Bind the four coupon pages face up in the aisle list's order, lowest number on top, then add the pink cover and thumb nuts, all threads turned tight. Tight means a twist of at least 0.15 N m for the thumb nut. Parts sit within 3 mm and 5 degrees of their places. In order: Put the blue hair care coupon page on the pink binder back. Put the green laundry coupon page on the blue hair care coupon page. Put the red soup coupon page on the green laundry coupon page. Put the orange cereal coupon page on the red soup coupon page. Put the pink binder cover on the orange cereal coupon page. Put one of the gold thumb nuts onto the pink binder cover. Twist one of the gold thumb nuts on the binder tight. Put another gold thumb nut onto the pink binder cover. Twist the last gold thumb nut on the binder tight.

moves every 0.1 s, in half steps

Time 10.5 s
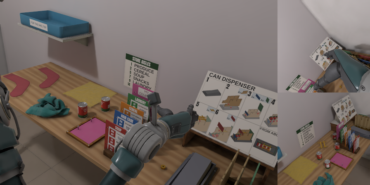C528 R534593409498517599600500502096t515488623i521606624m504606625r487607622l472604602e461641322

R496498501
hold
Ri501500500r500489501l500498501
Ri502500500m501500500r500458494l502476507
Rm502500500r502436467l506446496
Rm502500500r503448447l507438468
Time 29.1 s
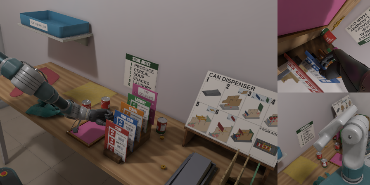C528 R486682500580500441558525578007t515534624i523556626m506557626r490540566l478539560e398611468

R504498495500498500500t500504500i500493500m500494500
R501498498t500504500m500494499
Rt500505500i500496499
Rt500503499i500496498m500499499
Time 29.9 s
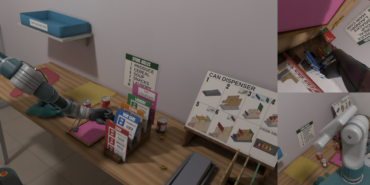C528 R485680501581500441557525578000t515538624i524551626m507552625r490540563l479540557e398610467

R467464521r500500497l501500498
R450462533l501500498
R436468546r500500497l500500498
R423476556e504496507
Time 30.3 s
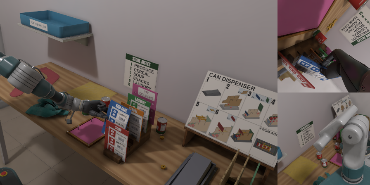C528 R474673509581500441557525578000t515537624i523550626m506552625r490540560l479540555e397607464

R415486562i498493497r500501497l500500498
R412490566
R410494563498500501500r500501498l500501498
R421498556491500508500i499495498l500501498
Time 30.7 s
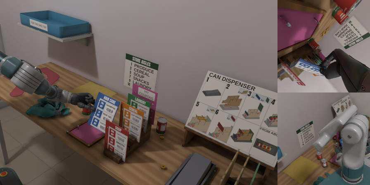C528 R456671522581501442556527578000t514536624i523548625m506552625r490541557l479540553e398609468

R433504549482498518500e508508528
R452512536470494531500t504516495i499496499r499501499l500501499e511494520
R467520526461492541500e511488514
R479526515455490547500e511484514
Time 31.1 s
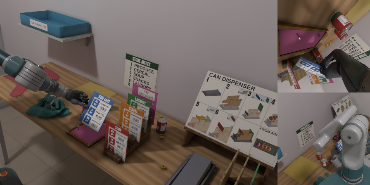C528 R447675529583507444542557570000t515538624i524551626m506552625r490542556l478541551e400610473

R483526514451488552500i498493497r500501499e513482520
R486526512451488554500
R486528512451490554500
R486528512448490555500
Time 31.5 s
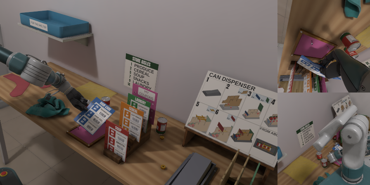C528 R444682532582520447508589545000t515538624i524551626m506552625r490543556l478541551e403607479

R487526515451488554500
R488524513454490549500
R489520509460492542500
R490514505472494531500
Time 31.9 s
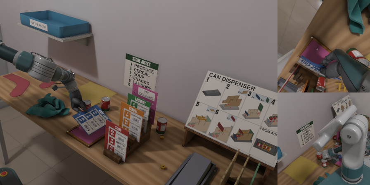C528 R442688535578530445474595514000t515538624i524551626m506552625r490543556l478541551e405609491

R495508503484496518500
R496504501491498508500
hold
hold
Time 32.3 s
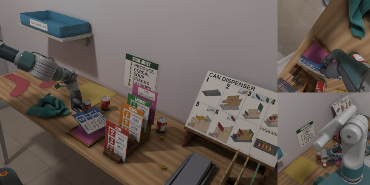C528 R442689535577531444468594508000t515538624i524551626m506552625r490543556l478541551e405609494

hold
R496504501504502499500
R496512501507502498500
R492524500511504497500e499504496
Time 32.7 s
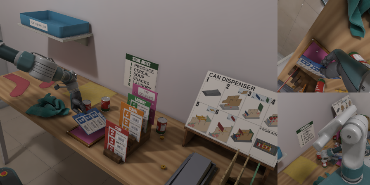C528 R441691535576532444469594512000t515538624i524551626m506552625r490543556l478541551e404610494

R490532499516504496500
R491536502519504499500
R492536500518504503500
R494530498515502506500
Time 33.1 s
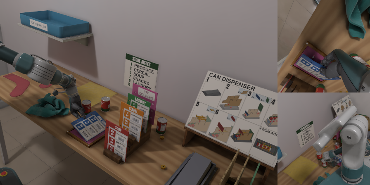C528 R440699535574540446469592525000t515538624i524551626m506552625r490543556l478541551e404612492

R496522499510500507500
R498514499507500506500
R498508501505500506500
hold
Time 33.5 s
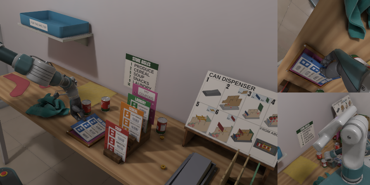C528 R440702535572546448465589529000t515538624i524551626m506552625r490543556l478541551e403613490

hold
R498498499
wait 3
R498500499
R501500498
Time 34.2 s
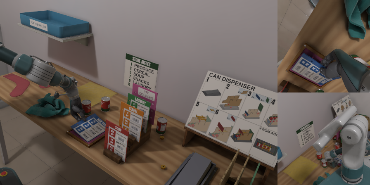C528 R440702535572546448464589529000t515538624i524551626m506552625r490543556l478541551e403613490

R501504498498498499500
R501506498
R499506498
R499504498
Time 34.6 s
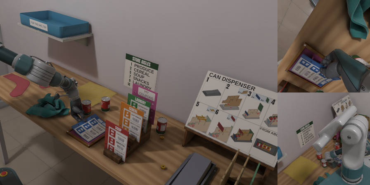C528 R441703535573545449464589528000t515538624i524551626m506551625r490543556l478541551e403613490

hold
hold
R498502499498500501500
R498504499
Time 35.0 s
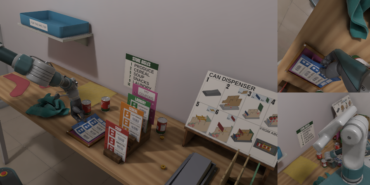C528 R441703535573546449464589527000t516537624i524551626m506550625r490543556l478541551e403613491

R498504499498500501500
R496506499498500501500
hold
R497506497t500516494m500498498
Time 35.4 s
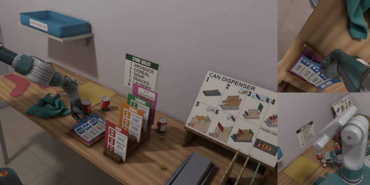C528 R441704535572546448463589527000t516536624i524551626m506548624r490543556l478541551e403614491

hold
hold
R497504497499500502500t500514496i499494498m500501500
R497504497503500505500t500512496
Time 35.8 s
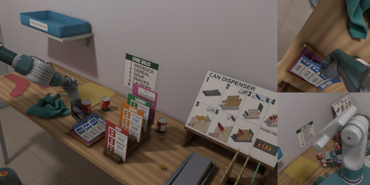C528 R441704535572547449462588528000t516536625i524551626m506549624r490543556l478541551e403614491

R497502497505500510500t499511496i499495498m500502500
R497500497509500513500t499510497m500502501
R497498497509500513500
R496498499509500513500t500509497i499497499r500500501
